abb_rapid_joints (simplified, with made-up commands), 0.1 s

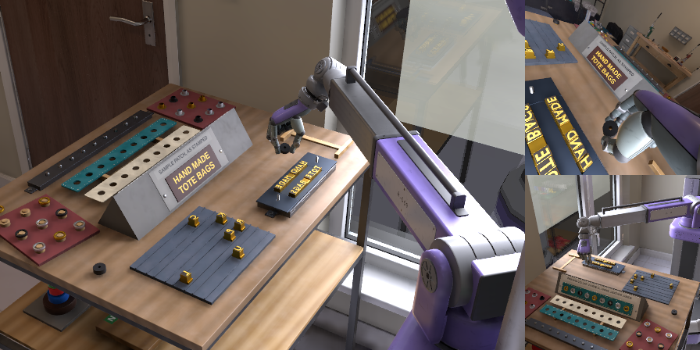R joints 45 90 264 36 -83 -69, 660 -444 69, -8 10 -99, 91 41 -3, 19, tips 14 29 121, 24 64 122, 7 62 122, -8 29 64, -17 31 56. Torso joints 621. Base. Camera -88 932 1021, 42 -72 -55, -86 -51 1
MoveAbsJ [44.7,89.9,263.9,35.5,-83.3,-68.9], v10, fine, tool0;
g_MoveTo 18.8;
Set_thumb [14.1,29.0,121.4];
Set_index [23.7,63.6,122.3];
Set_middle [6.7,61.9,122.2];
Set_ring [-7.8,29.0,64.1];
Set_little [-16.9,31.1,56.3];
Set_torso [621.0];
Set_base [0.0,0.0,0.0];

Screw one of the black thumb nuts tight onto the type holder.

MoveAbsJ [42.9,89.6,276.3,35.9,-84.0,-66.2], v500, fine, tool0;
g_MoveTo 3.7;
Set_thumb [17.1,42.0,117.4];
Set_index [22.7,56.6,121.3];
Set_middle [6.6,57.6,120.6];
Set_ring [-8.1,29.3,62.5];
Set_little [-15.7,31.1,57.3];
Set_base [0.0,-0.1,0.0];
